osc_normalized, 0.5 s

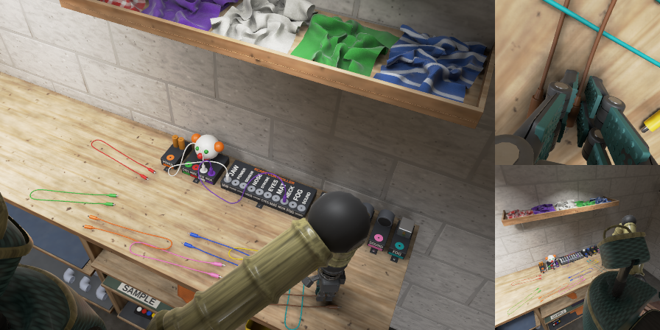R 603 -553 858, 0 0 -100, 94 35 0, 11. Camera -117 -545 2249, 63 22 -75, 33 -95 0

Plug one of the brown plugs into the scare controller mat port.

[0.000, 0.005, 0.176, 0.007, 0.016, -0.026, 1.00]
